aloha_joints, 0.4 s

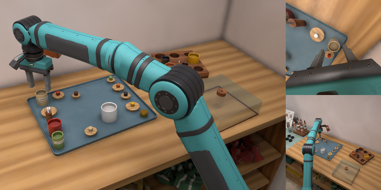R joints -51 30 62 0 88 76, 627 687 87, 0 0 -100, 43 90 0, 59. Base. Camera -353 460 748, 80 -13 -59, -13 -99 4
[-0.881, 0.524, 1.084, 0.000, 1.529, 1.331, 0.54, 0.000, 0.000, 0.000]

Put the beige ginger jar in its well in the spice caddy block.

[-0.881, 0.525, 1.139, 0.000, 1.473, 1.331, 0.54, 0.000, 0.000, 0.000]
